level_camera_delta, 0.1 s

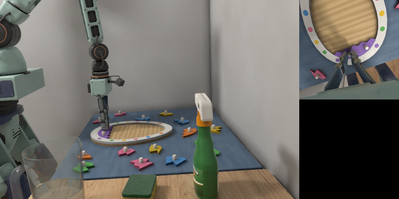R -196 332 1130, 0 100 0, -11 0 -99, 12. Base. Camera 373, -1 21 98, 100 6 0

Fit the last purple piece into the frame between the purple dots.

R500500500500499500513 B500500500
